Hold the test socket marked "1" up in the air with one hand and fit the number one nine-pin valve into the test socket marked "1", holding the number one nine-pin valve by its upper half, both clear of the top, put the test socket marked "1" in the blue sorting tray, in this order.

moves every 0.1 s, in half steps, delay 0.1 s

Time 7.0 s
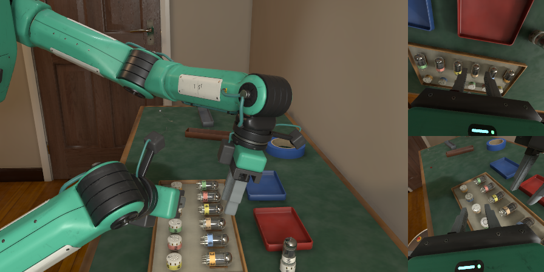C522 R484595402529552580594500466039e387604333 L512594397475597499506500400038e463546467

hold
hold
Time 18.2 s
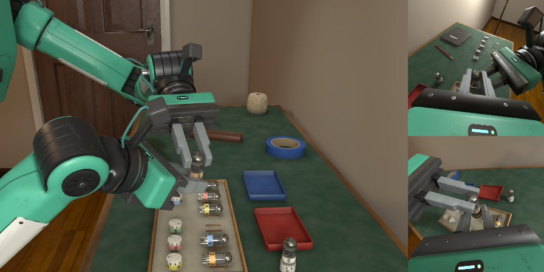C522 R497571377564547561560521422024e391603335 L499560373527546415405498469021e457564503

L494528506505500503500
R498482499503500495500 L494530506
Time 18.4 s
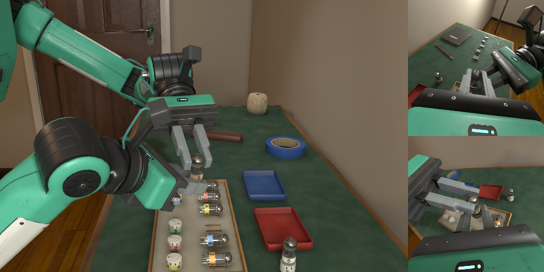C522 R497572377563547561560521423024e391603335 L499561373527546415405498469021e456564503

L495526504
L495526504
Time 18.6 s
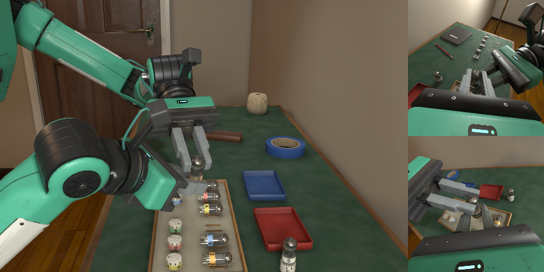C522 R497572377563547562560521423024e390603335 L499562373527546415405498469021e456565503

R499480497503502495500
hold
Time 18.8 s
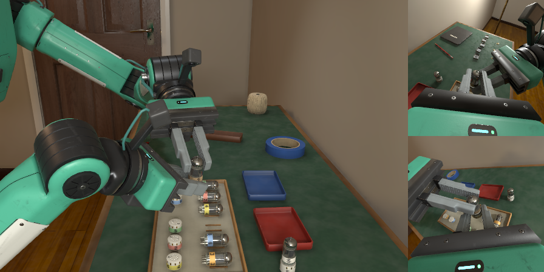C522 R497572377563547562560521423024e390604335 L499562373527546415405498469021e456565503

L496516503
R499478497502500496500 L496508503505500503500
